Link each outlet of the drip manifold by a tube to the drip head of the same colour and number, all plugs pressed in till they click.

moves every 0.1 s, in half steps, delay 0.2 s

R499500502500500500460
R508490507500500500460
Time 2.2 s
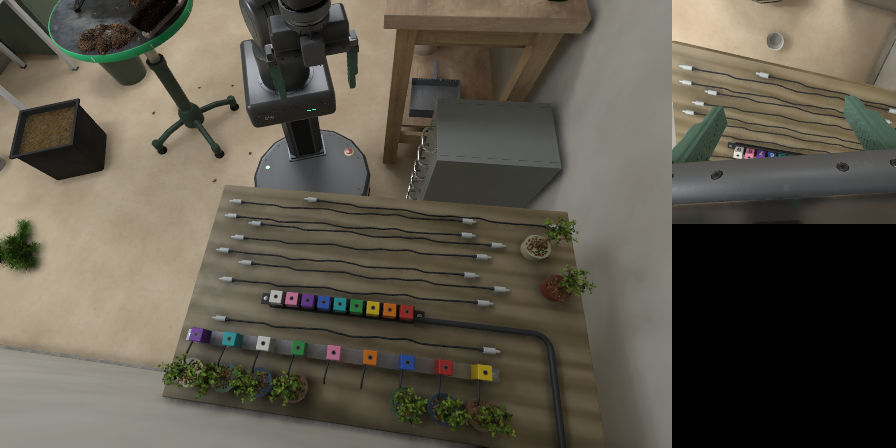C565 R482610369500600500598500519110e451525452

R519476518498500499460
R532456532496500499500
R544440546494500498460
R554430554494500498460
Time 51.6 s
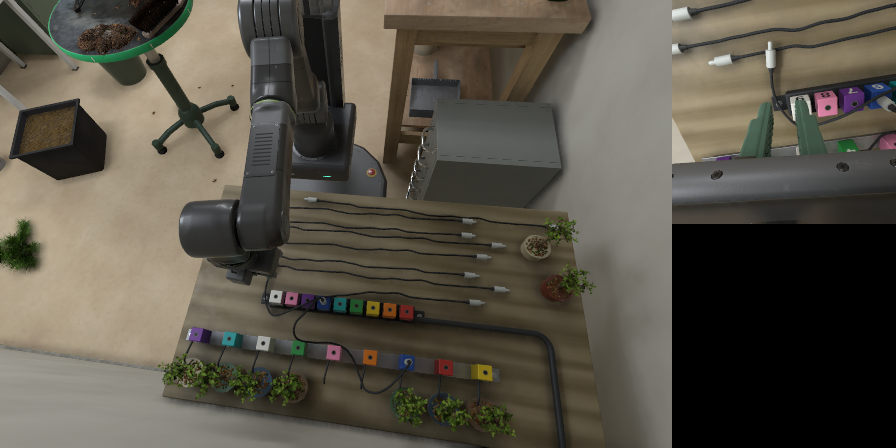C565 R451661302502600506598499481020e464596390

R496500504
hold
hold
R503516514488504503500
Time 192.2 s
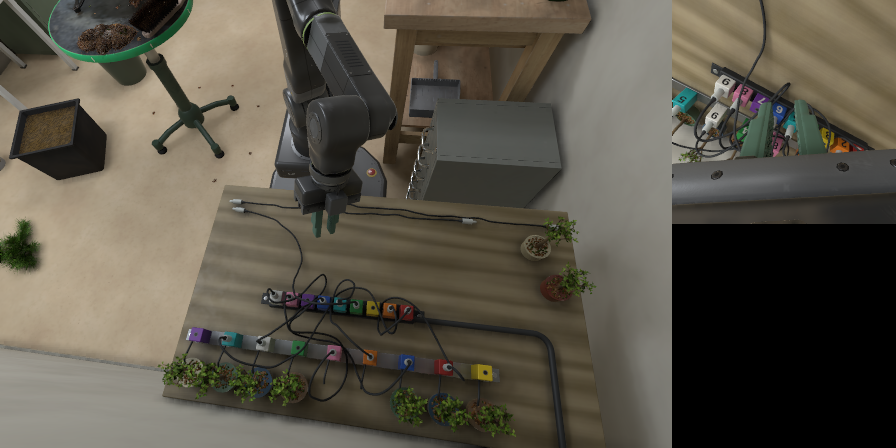C565 R480654321483593468586530541019e469584427

R446504540539466531500
R447502538539464531500
R446502540541466532500
R446502540539466531500
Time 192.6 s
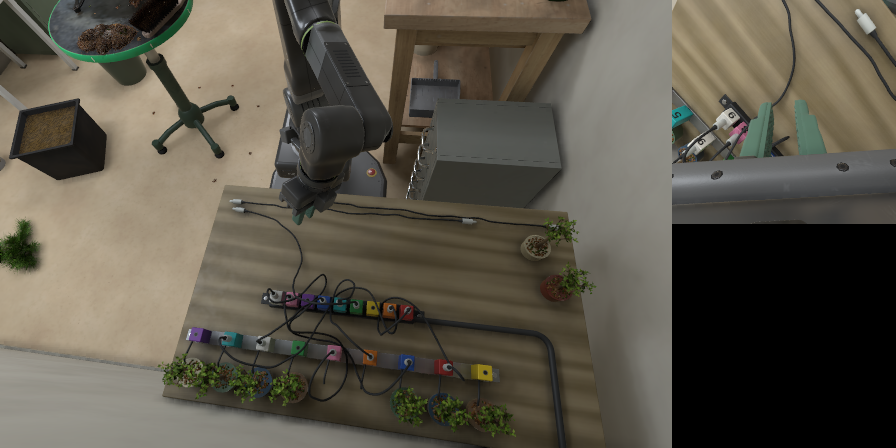C565 R469654329466594490564531570019e470585424

R448502540539466531500
R448502540539466531500
R447512538536468529500
R447520534530472525500
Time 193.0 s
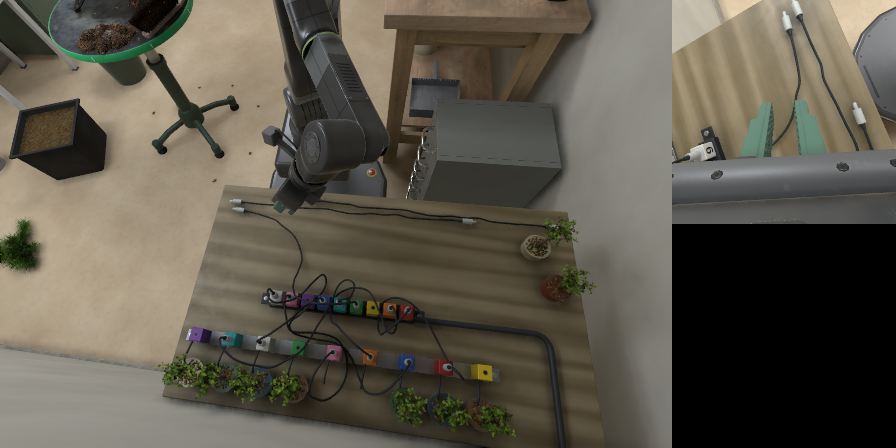C565 R458655338446584505537518591019e470585422

R456526522519484516500
R471528510507494507500
R488518503
R496506502
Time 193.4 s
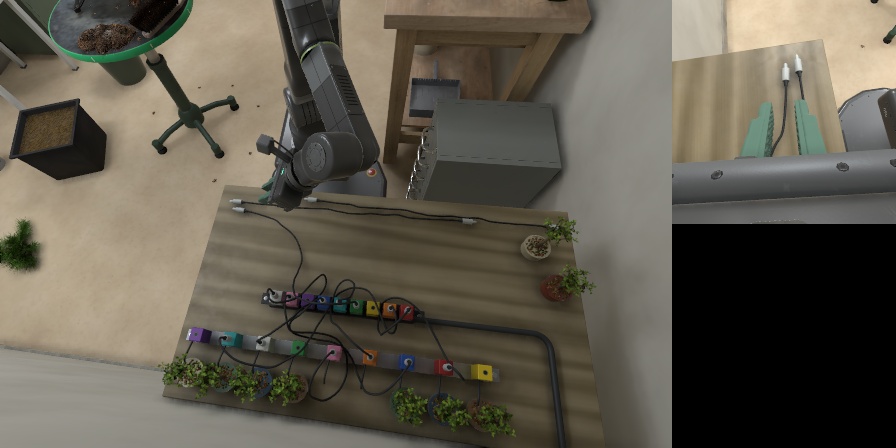C565 R447659344431571511516501599019e470585422

hold
hold
R480516504500502500500
R457534508500506500500
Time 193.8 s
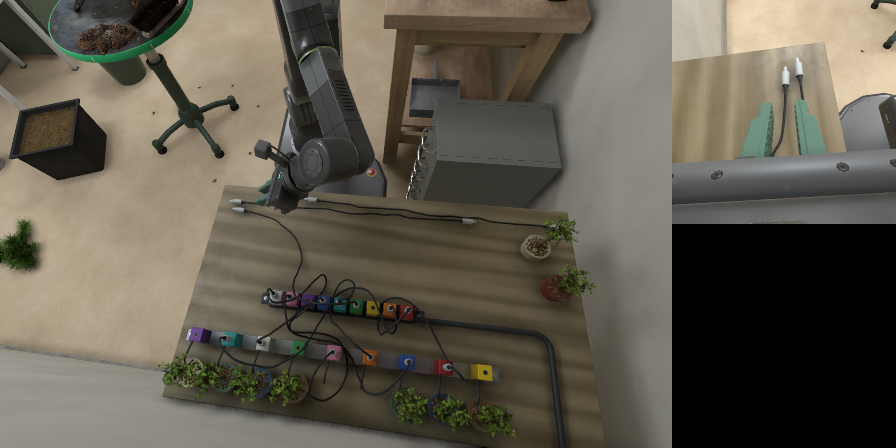C565 R445661345430571511516500599019e470585421

R437554511500508500500
R427566512500508500500
R437568511
R459560509500502500500
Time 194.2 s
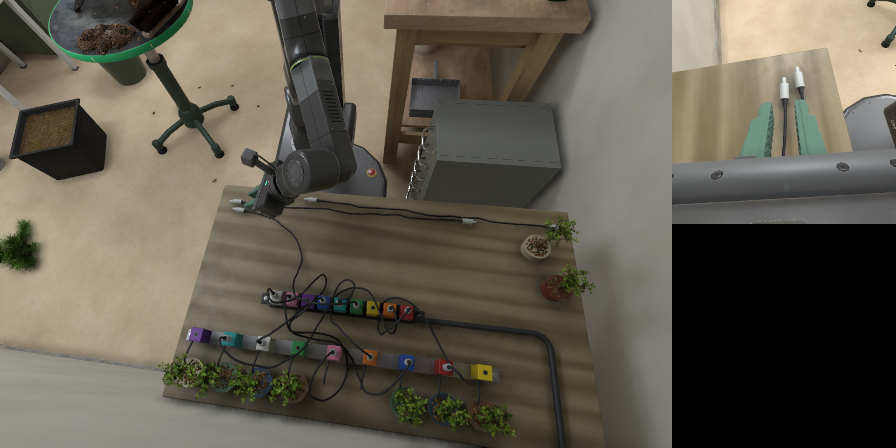C565 R435670346431571514520500598019e469586419

R479546506
R492532503
R498514502
hold
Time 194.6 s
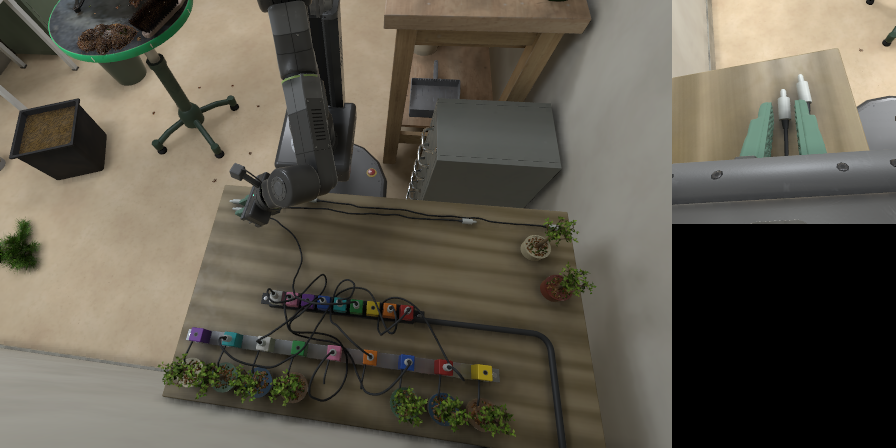C565 R427682348431571516522500598019e468587413

hold
R500502500500500500481
hold
hold
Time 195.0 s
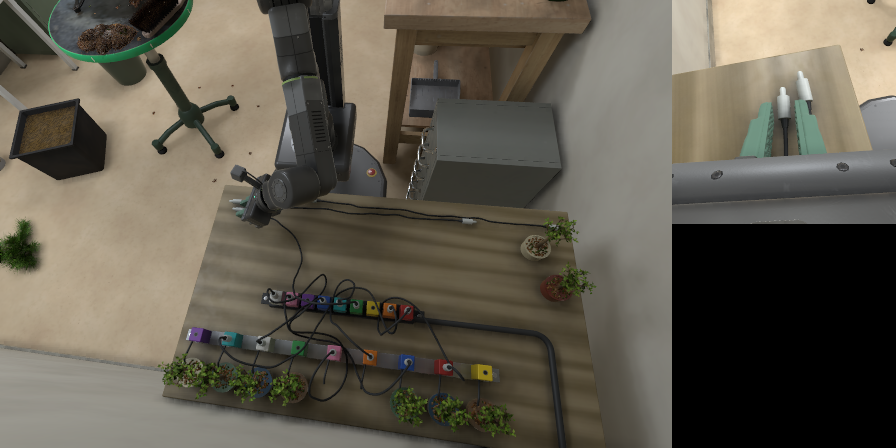C565 R427683348431571515522500598019e468587412

hold
hold
hold
R500488500498500498500
R500464500496502496500
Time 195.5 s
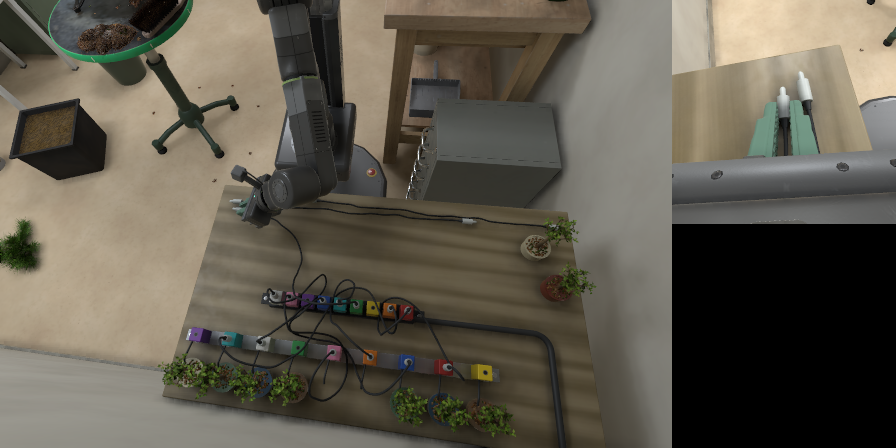C565 R427683348431570515522500598010e468587411

R500440502489510491500
R500424502475522482500
R500420500464530475500
R502422496460532473500
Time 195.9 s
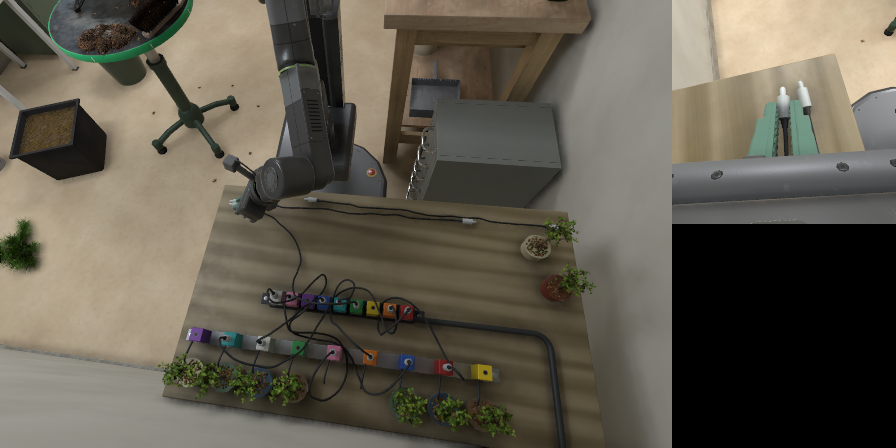C565 R427674348435575514527505596010e466586417

R509430485460534471500
R519442467460534471500
R531454444460534471500
R543466421460534473500
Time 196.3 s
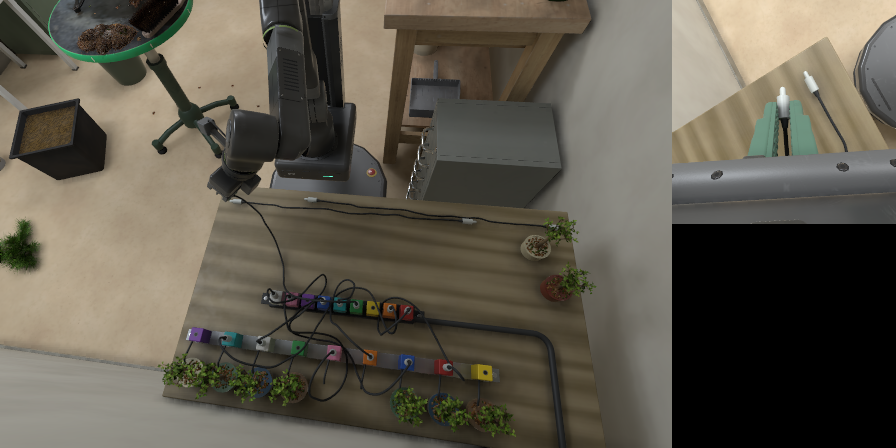C565 R429658345455589503553524582010e463584431

R552476406460532473500
R557482398460530473500
R557482396460530473500
R559484397462530473500
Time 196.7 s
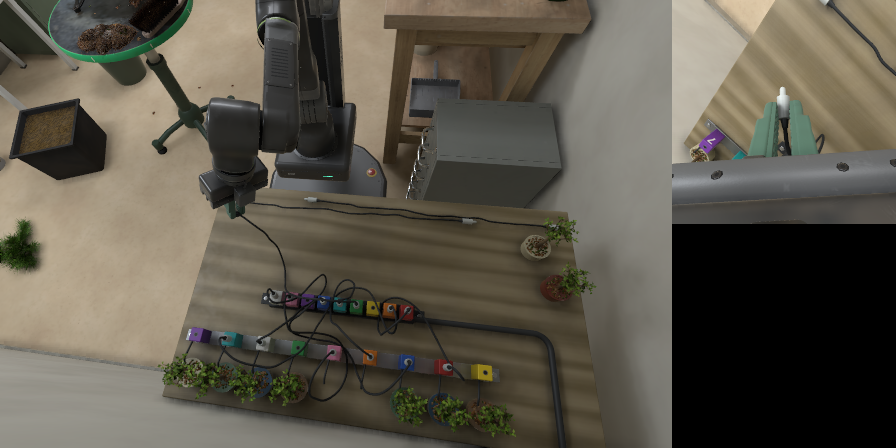C565 R438651327473595484576531557010e464584428

R559484397462530473500
R559484395460530473500
R557482396460530473500
R559484397460530473500
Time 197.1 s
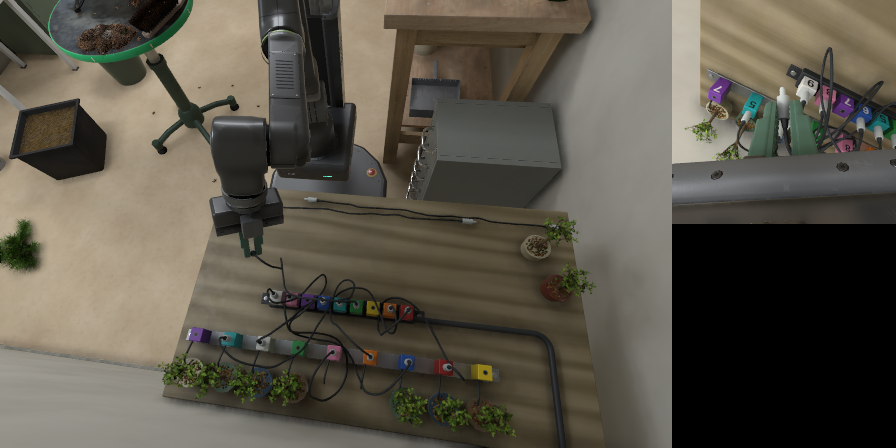C565 R450648304486591462592526529010e465585419

R559486397462530473500
R559488397462530473500
R548508410468526477500
R532542432477518486500
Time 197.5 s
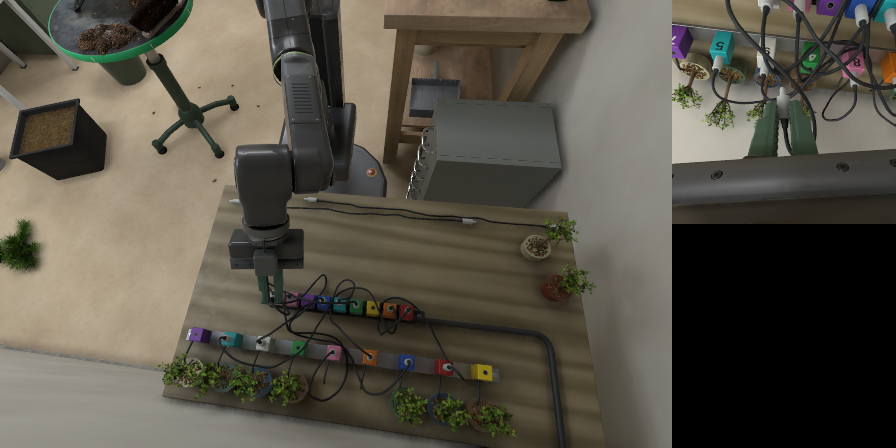C565 R463644282492580440599511501010e468588410

R516568455487508493500
R504576476492502497500
R499566490
R498548500
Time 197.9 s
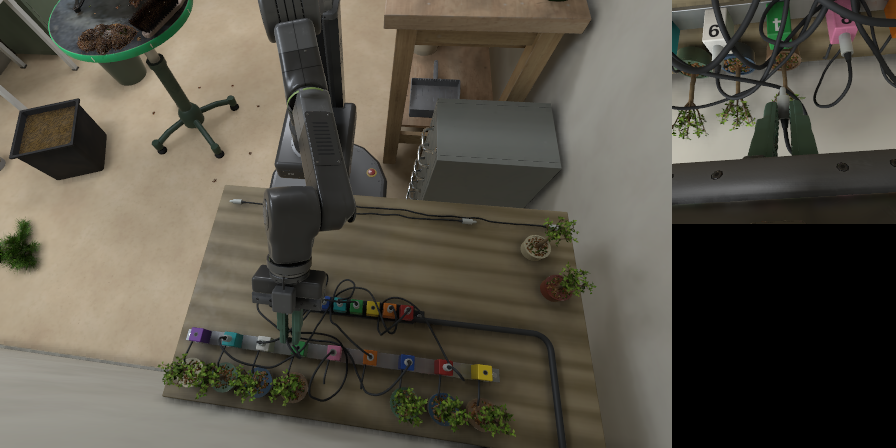C565 R469654268492571430599500488010e471592399

R500530502
hold
hold
hold
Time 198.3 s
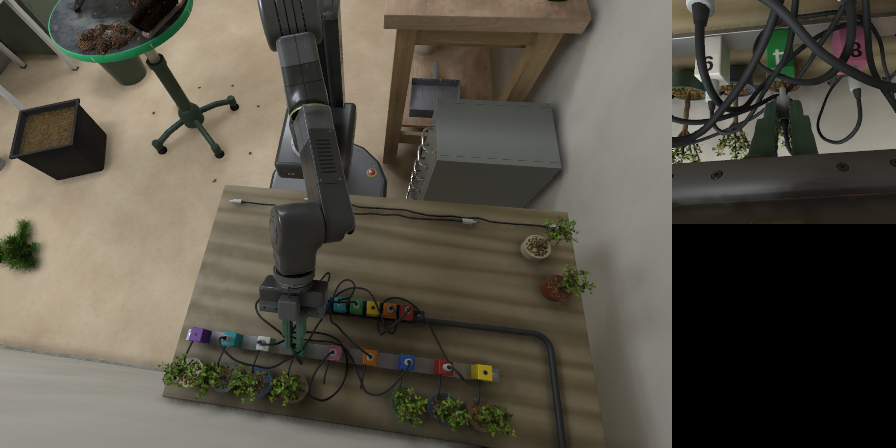C565 R469664267492570430599500488010e472593396

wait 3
R498498504
hold
hold
R500498502
hold
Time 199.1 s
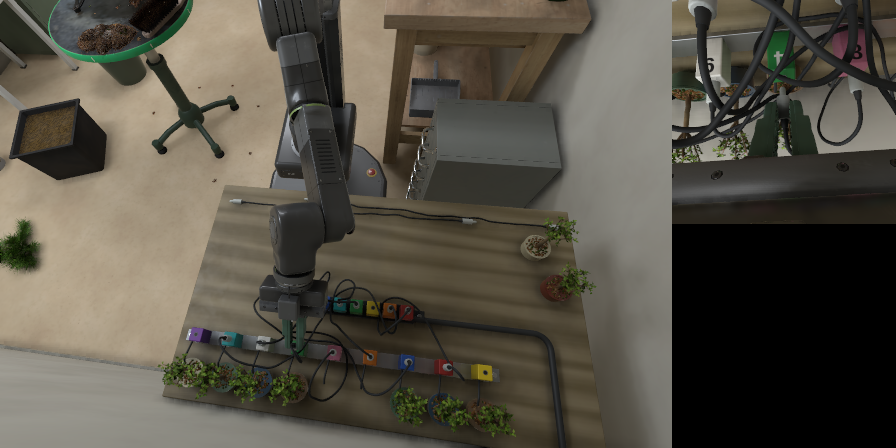C565 R469663267492571430599500488010e472593396

R503504506
R505512510
R505512508
R502510502
R496504496
R495500494
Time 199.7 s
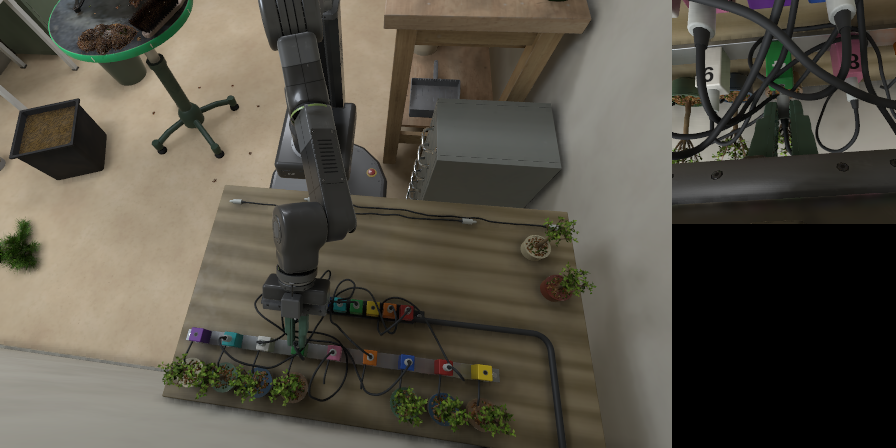C565 R470665268492571430599500488010e472593396

R496502496
R498506500
R500506502
R500510502
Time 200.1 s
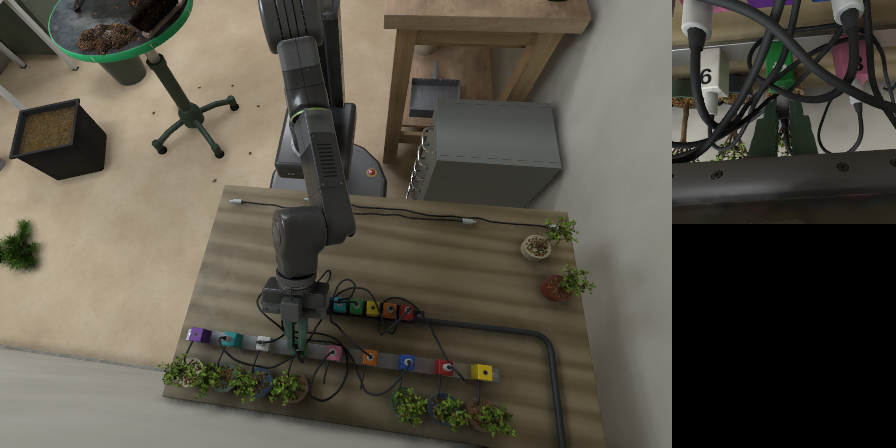C565 R469667267492571430599500488010e472594395

hold
hold
hold
R500510500
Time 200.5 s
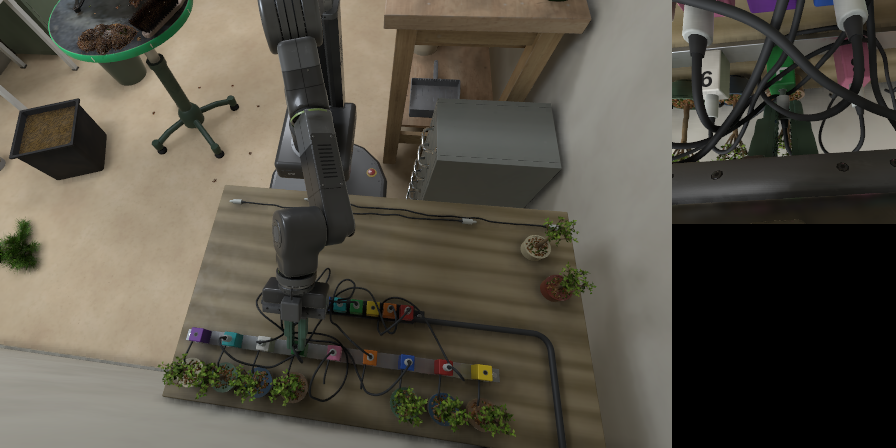C565 R469667267492570429599500488010e472594394

R500512500
R500514500
R500514500
R500516500
R500518500
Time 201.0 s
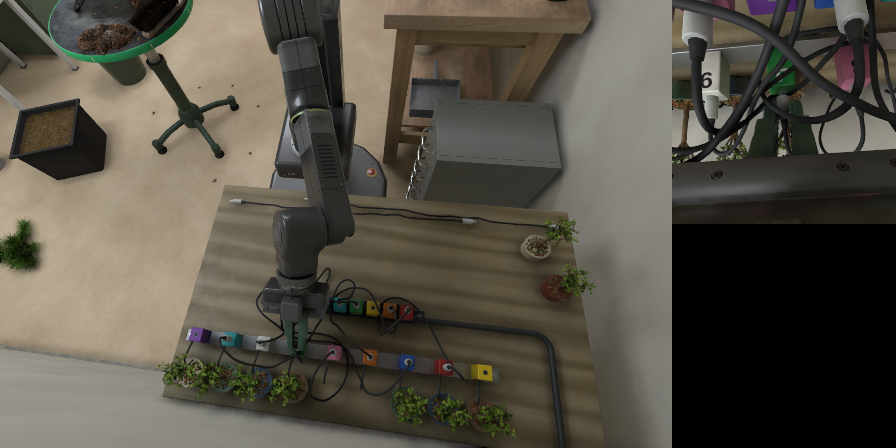C565 R469668267492570429599500488010e472594394

hold
R500520498
R500522498
R500524498
R500526498
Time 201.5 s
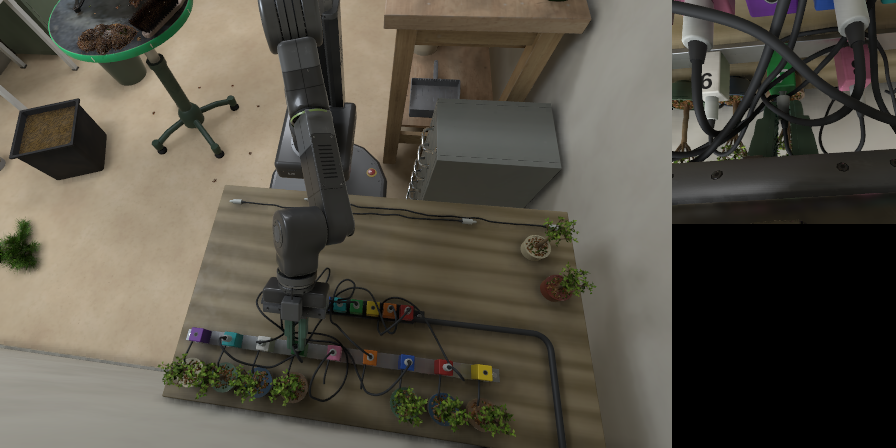C565 R469668267492569428599500488010e472594394

R500528498
hold
R500530498
R500532498
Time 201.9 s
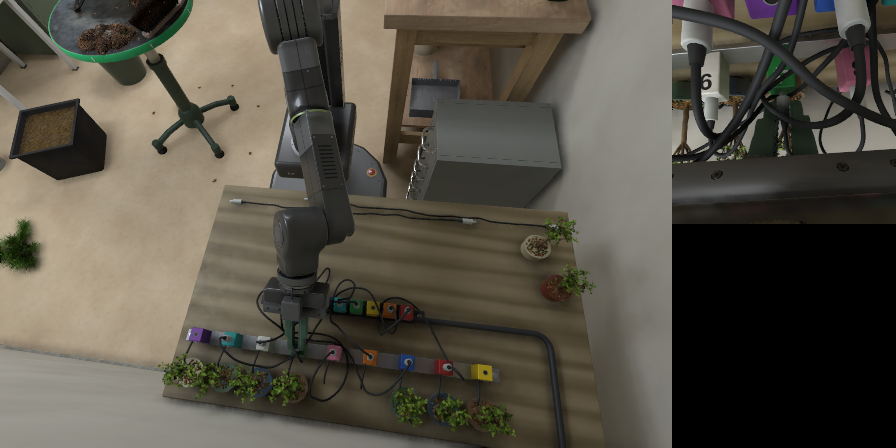C565 R469668267491569428599500488010e472594394

hold
R500534498
R500536498
R500536498
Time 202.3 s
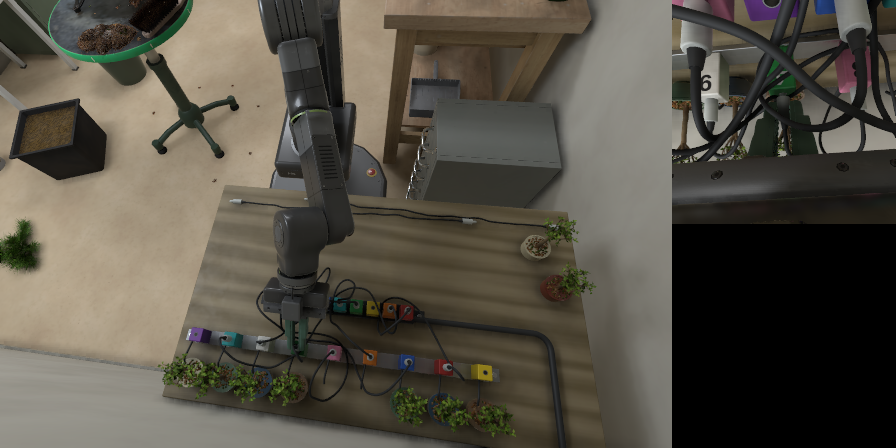C565 R469668267492568427599500488010e472594394

R500536498
R500536498
R500538498
R498542498
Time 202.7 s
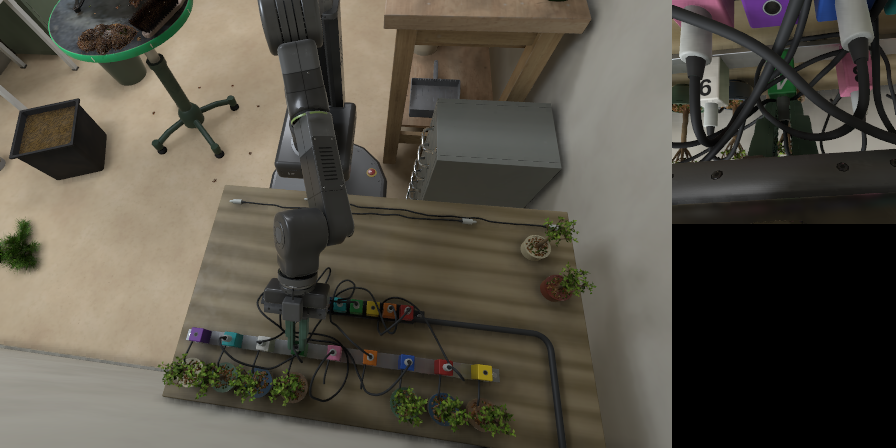C565 R469669267492568427599500488010e472594393

R498546496
hold
R500542498
R500528498
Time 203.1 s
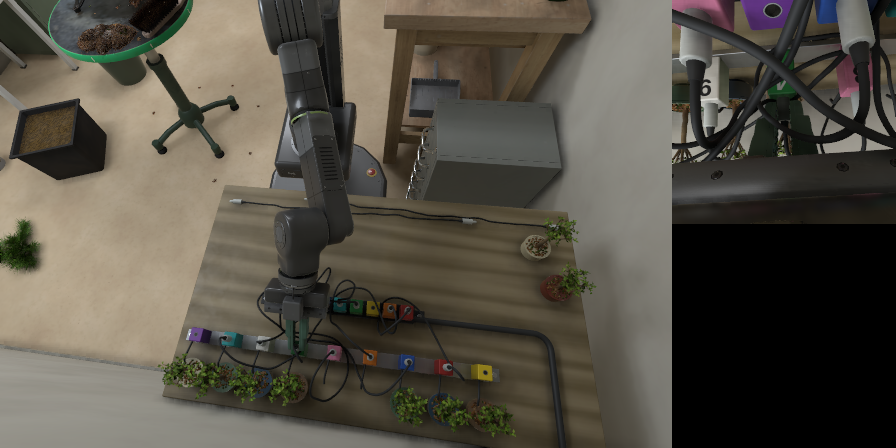C565 R469669267492567427599500489010e472595393

R500510500
R500498500
R500490500
R500486500
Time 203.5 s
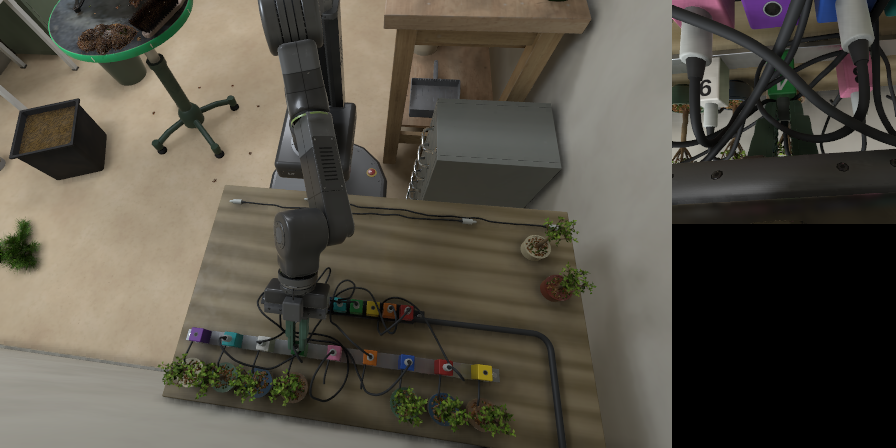C565 R469670267492569428599500489010e472595394

hold
hold
R500490500496500500510
R500492500496500500509
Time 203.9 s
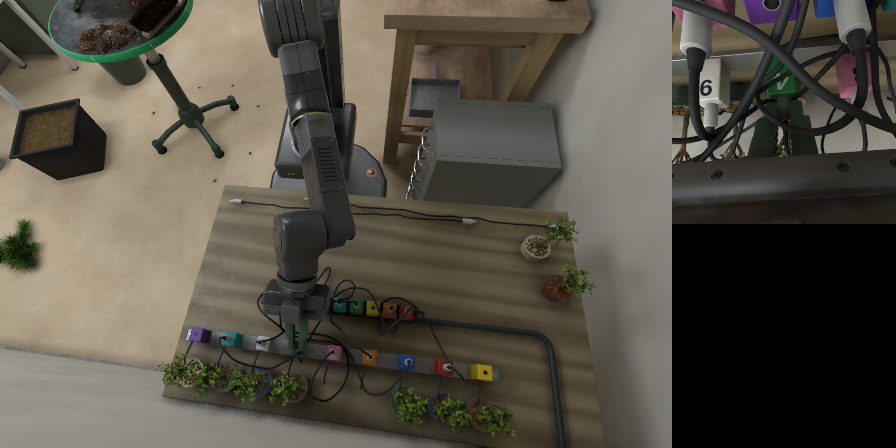C565 R469669267492572431599500488011e472595394

R500496500
R500498500
R500498502
R500494504
R500478520
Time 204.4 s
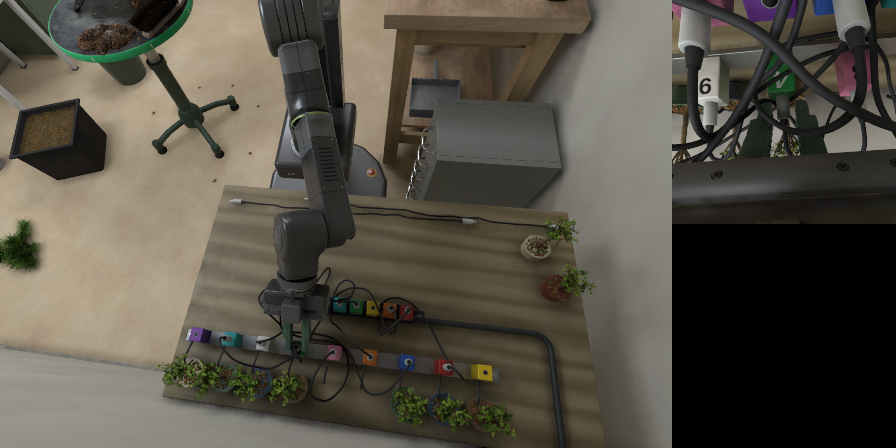C565 R469669267492571430599500488020e472594394

R503460538
R507438561
R509426577
R515420586504504496500
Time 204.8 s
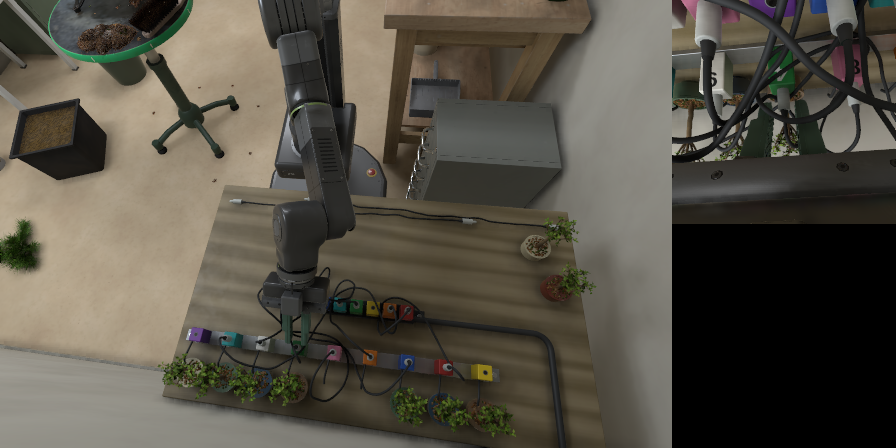C565 R469665271492570430599500488020e471592398

R523424588509508491500
R541444588518518479500
R559468583525528468500
R568490568531534463500
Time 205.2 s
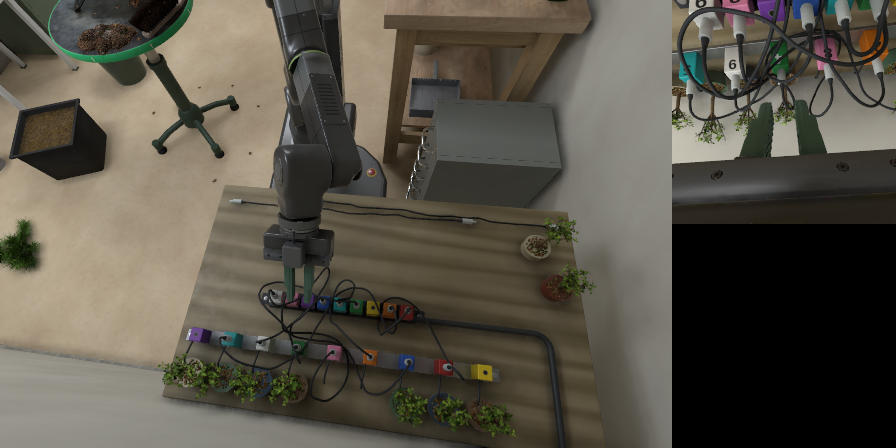C565 R473648288492573432599497485020e469586417

R569506556533536461500
R570514550533536461500
R570514550533536461500
R570514548534536459500
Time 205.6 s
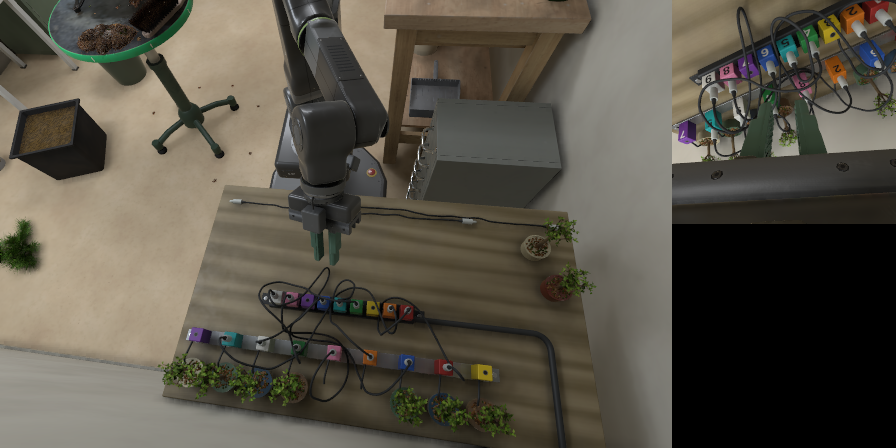C565 R485644302497584447591480464020e470585423

R572514548534536459500
R570514548534536459500
R570514550532534459500
R570514550532534459500
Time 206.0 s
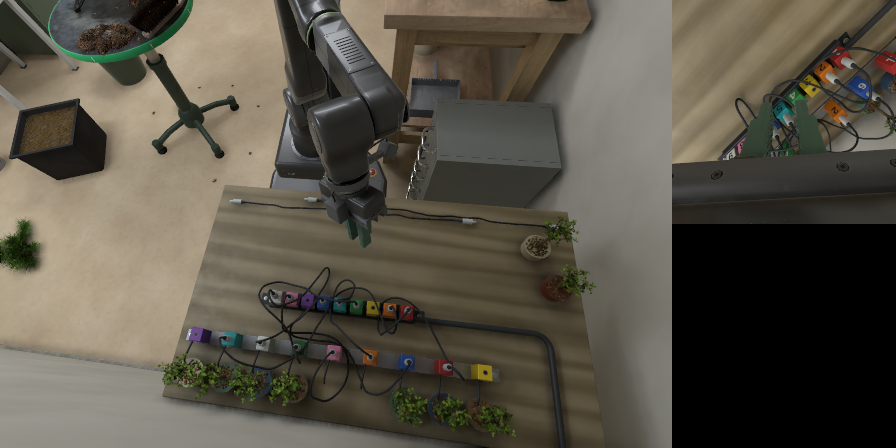C565 R502648314515594469566467432020e471585422

R570512550533536461500
R568512548533536461500
R568512548532536459500
R568514548532536459500
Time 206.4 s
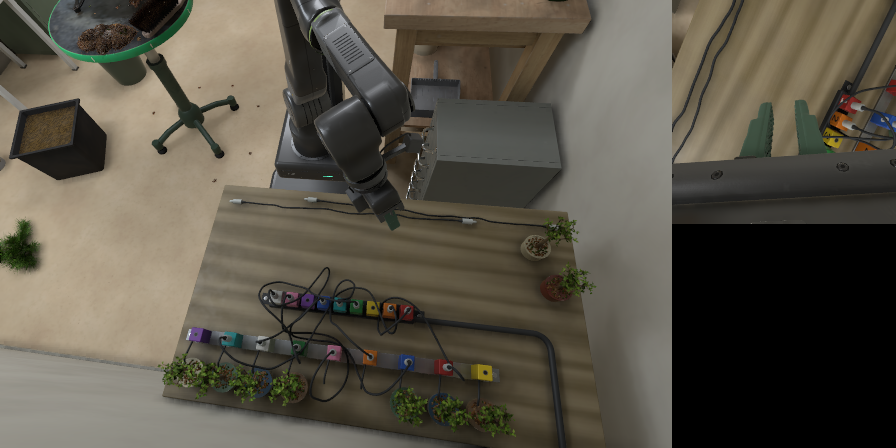C565 R517651324537592484535471411020e471585423

R568514548531534461500
R569520544529532464500
R565528538525528468500
R548532520516516479500
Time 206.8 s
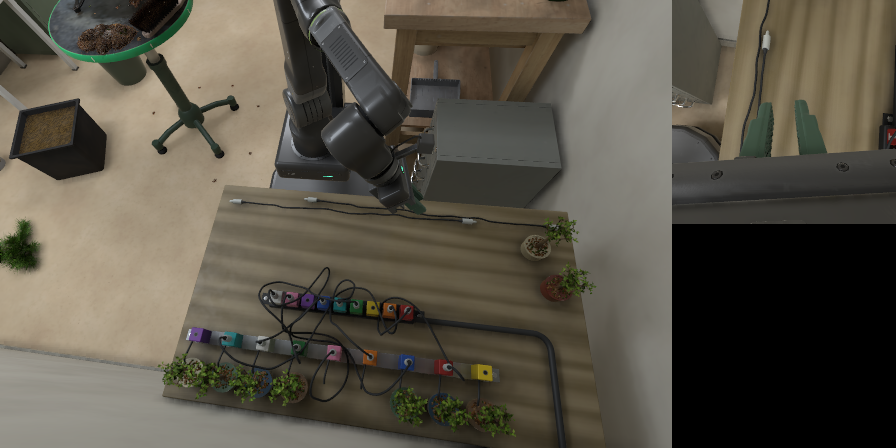C565 R532654335559580492503487401020e470584426

R528528506507506493500
R512518499
hold
R498500502
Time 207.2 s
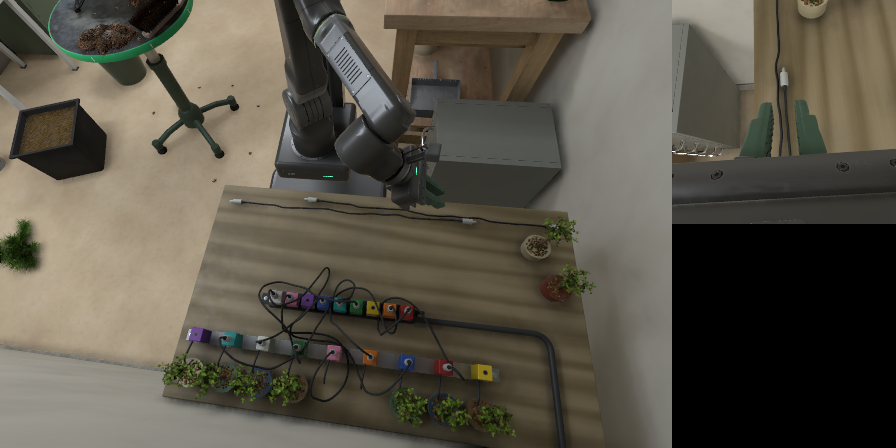C565 R543660339570571492489500401020e471585426

hold
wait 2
R514512497
R533528495
R553546494
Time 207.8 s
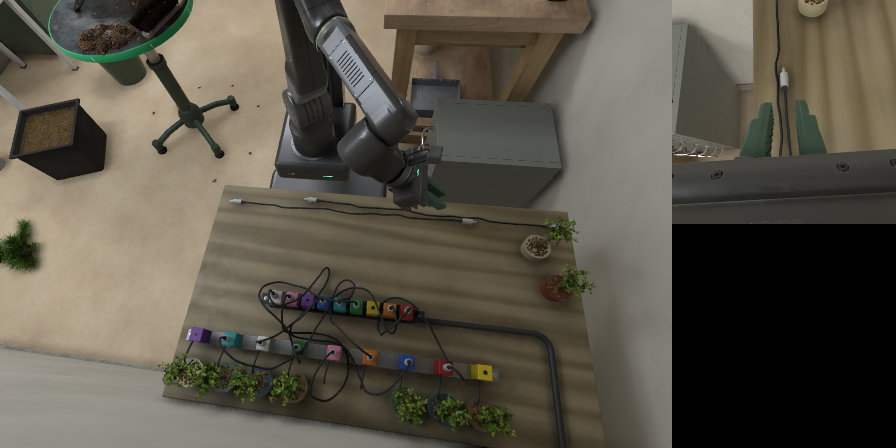C565 R544661339570571492489500401020e471585425

R563556493498500498500
R561560493
R549558494
R530546497
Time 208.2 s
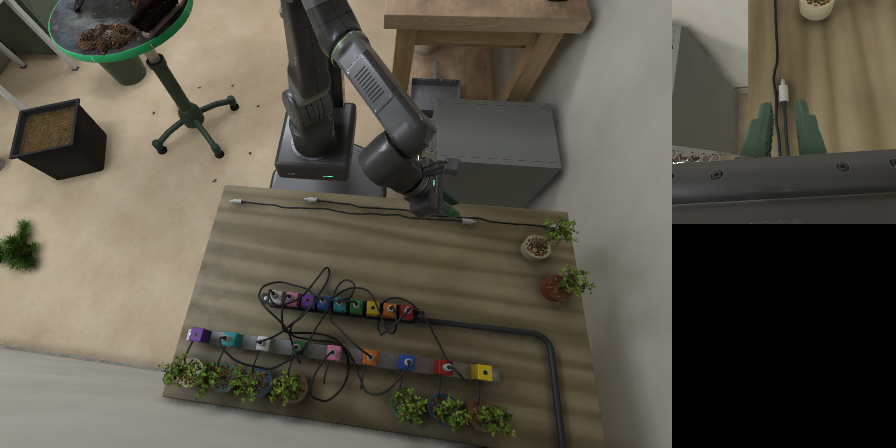C565 R554670338570571492489500401020e477586419

R514532499
R502516496
R499504494
R497498492
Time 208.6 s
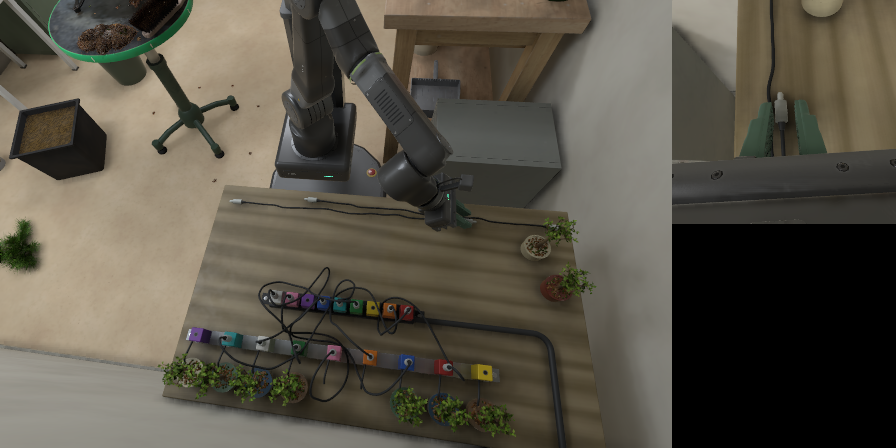C565 R562680337570571492489500401020e483589412

R497500492
R496506496
R498512500
hold
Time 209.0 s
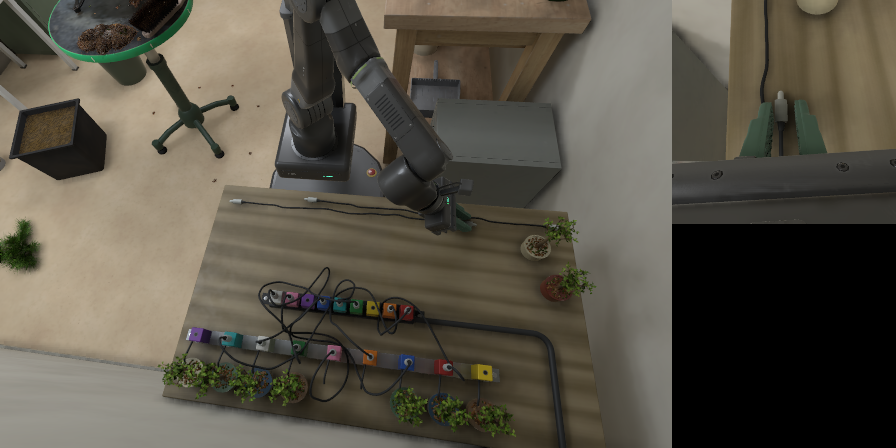C565 R562682335571570492489500401020e484590410

hold
hold
R500500502500500500480
hold
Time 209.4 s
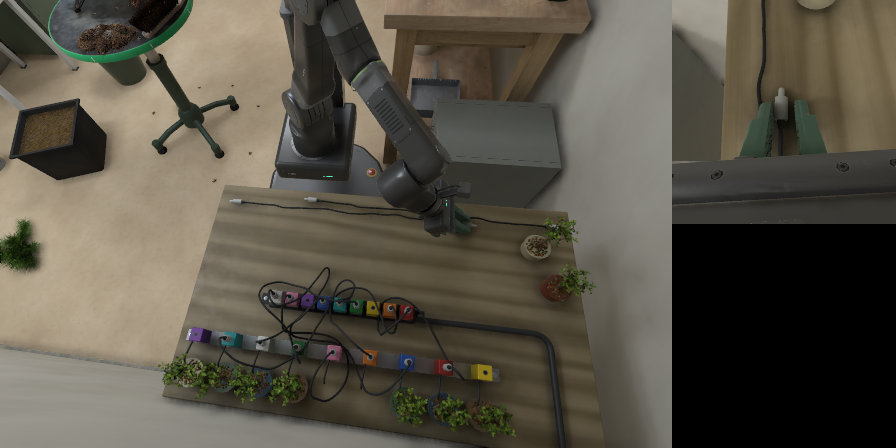C565 R562683335571570492489500401020e485590410

hold
hold
hold
hold
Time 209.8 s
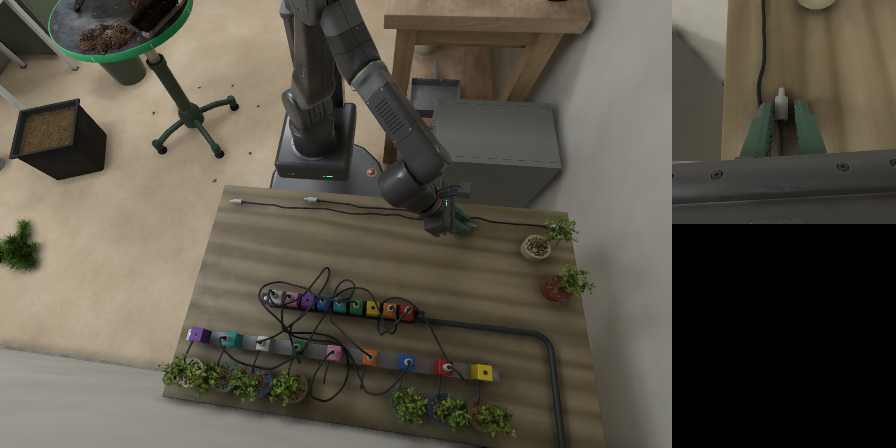C565 R562683335571570492489500401019e485590410

R498496500
R498476500498498502500
R498450502496494506500
R500428504484484519500
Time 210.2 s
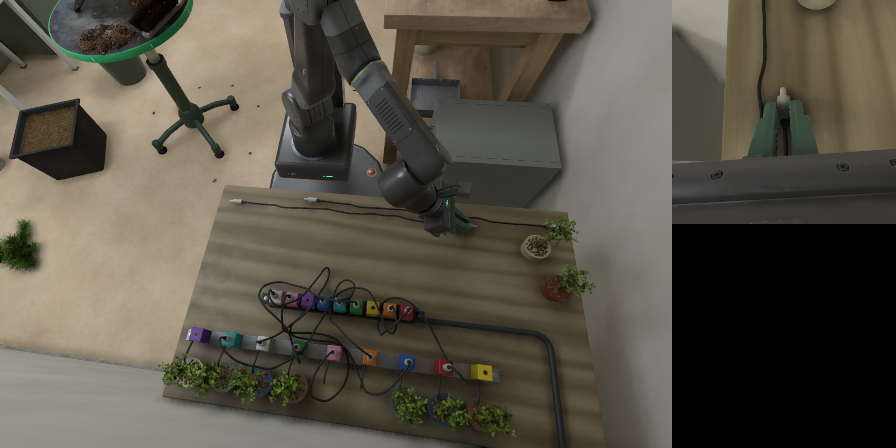C565 R562683335570571492489500401010e485590410

R498420502475472530500
R496422498471466536500
R491430493469466537500
R481442486469466539500
